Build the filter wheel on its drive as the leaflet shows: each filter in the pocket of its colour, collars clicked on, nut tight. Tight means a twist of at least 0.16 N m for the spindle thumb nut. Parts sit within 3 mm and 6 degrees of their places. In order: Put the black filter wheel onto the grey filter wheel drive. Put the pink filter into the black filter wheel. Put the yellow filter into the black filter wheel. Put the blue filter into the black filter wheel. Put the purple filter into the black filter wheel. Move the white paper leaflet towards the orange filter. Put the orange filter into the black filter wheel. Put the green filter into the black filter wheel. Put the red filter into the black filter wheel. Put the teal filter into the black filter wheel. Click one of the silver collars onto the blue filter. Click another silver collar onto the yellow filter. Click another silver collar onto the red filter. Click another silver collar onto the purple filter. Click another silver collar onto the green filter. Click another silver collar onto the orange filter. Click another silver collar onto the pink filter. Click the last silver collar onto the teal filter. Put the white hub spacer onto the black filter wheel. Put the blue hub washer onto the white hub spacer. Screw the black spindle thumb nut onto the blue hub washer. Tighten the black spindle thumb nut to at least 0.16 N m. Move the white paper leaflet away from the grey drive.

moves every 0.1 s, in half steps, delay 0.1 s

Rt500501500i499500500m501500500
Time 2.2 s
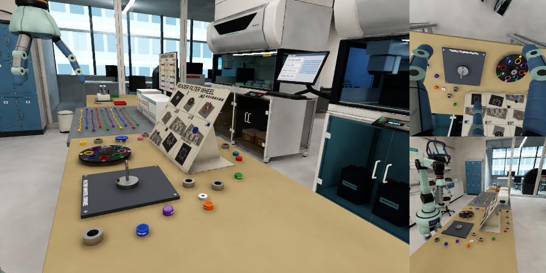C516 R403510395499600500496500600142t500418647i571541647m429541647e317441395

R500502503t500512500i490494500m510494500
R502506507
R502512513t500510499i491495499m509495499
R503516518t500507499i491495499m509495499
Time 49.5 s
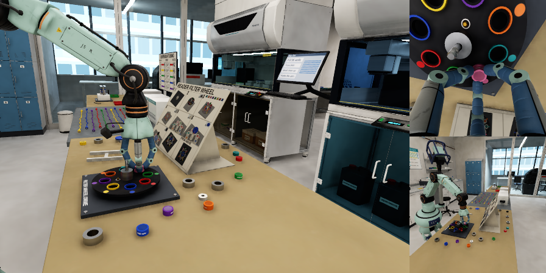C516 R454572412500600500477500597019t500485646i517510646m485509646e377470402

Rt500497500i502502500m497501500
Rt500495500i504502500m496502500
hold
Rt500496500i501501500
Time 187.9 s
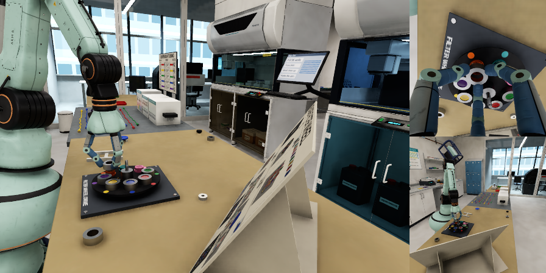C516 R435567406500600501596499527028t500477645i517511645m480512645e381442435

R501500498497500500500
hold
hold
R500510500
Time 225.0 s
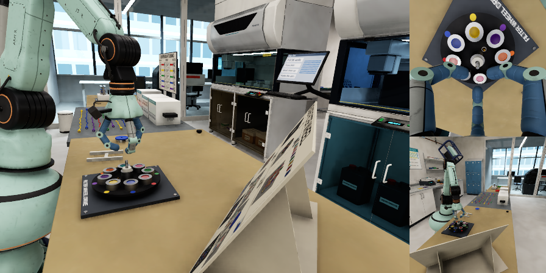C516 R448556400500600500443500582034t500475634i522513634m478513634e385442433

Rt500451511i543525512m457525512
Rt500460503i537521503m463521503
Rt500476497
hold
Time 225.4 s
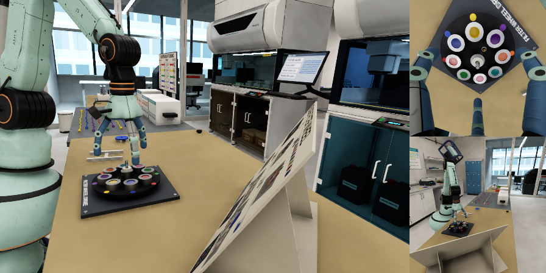C516 R448556400500600500443500582137t500424648i566538648m434538649e386442433

hold
Rt500499500
R498500509t500513501i490494500m510494500
R494502524t500514501
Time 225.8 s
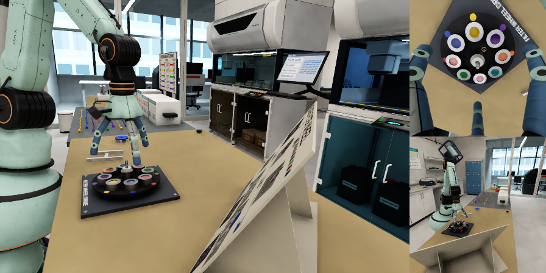C516 R448556401500600500443500582142t500418647i570540647m430540647e386442433

R490504547t500511499i491495499m508495499
R486506570t500506499i492495499m508496499
R482506588t500505499i491495499m509495499
R478508595t500505500i490494500m509495500
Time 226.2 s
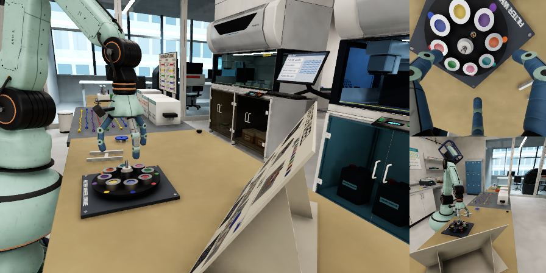C516 R446557413500600499443501582115t500434647i556532647m443533647e381442435

R475510598t500506500i489494500m510494500
R475508598t500507500i489494500m510494500
R474508599t500508500i489494500m510494500
R471510600t500508500i496497500m509495500
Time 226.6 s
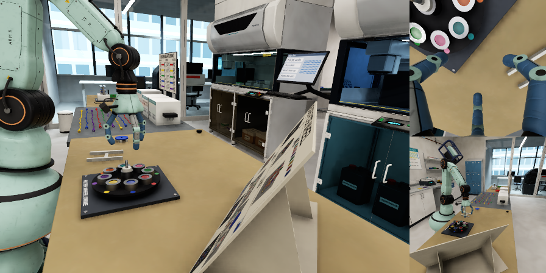C516 R441559434500600498443502582091t500442647i543525646m455526647e374441435

R468510600504500501500t500508500i496497500m504498500
R467508598t500508500m503498500
R466508596t500501500i498499500m502499500
R464508596t500502500i493496499m507496499
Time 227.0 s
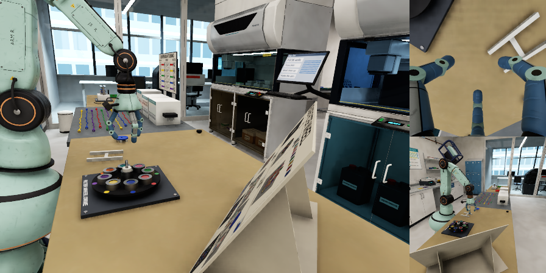C516 R434561456500600499443501582076t500452647i539522646m461522647e372441432

R462508597t500505500i499500500m501500500
R462510595t500505500
R459510595t500501500i500501500m499500500
R458510596t500501500i501501500m499500500
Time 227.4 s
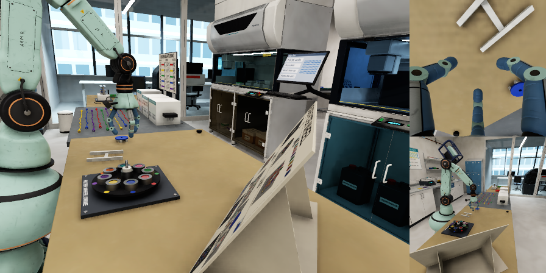C516 R426563476501600499443501582070t500456647i537521646m463521647e377441433

R456508595m499500500
R455508594
R457508585t500501500
R461508575
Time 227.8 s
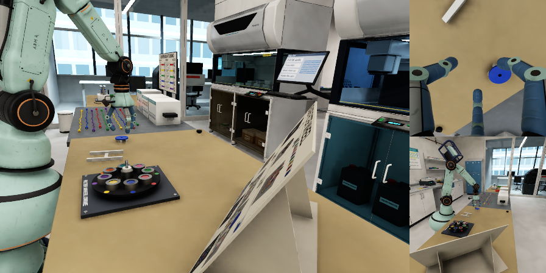C516 R416564497501600499443502582071t500456647i537522646m463521647e383443440

R468508560
R477506544
R486502525
R494500510
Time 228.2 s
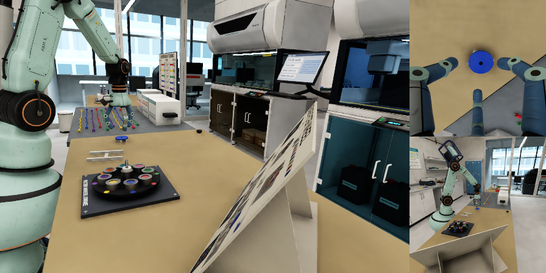C516 R410566509501600499443501582070t500457647i537522646m463521647e386445448

hold
hold
hold
R500516500
R499534502
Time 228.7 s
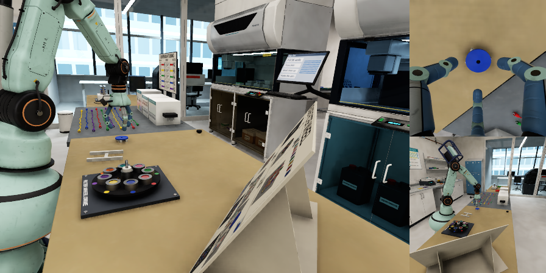C516 R410566509500600500443500582070t500457647i537522646m463521647e386445449

R499546502
R499548502502498501500
R500538500
R500526500
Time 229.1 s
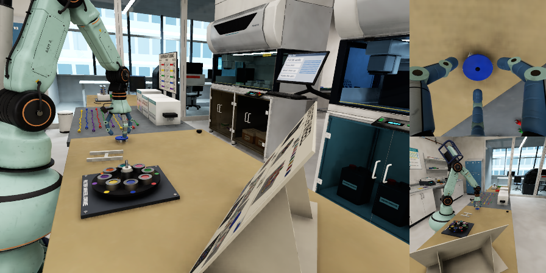C516 R409575509500600500442500582070t500457647i537522646m463521647e389448455

R498514499
hold
R500500500
Rt500506500i495497500m505497500
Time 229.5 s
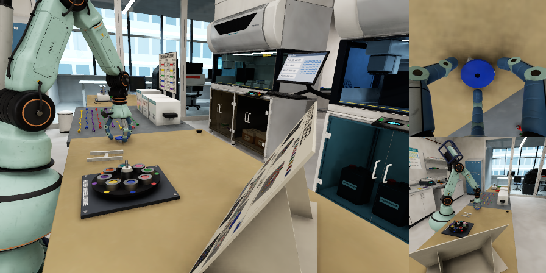C516 R409578509500600500442500581070t500457647i537522646m463521647e390449457

Rt500502500i499499500m502499500
Rt500506499i493496499m508496499
Rt500505500i496498500m504498500
Ri496498500m504498500
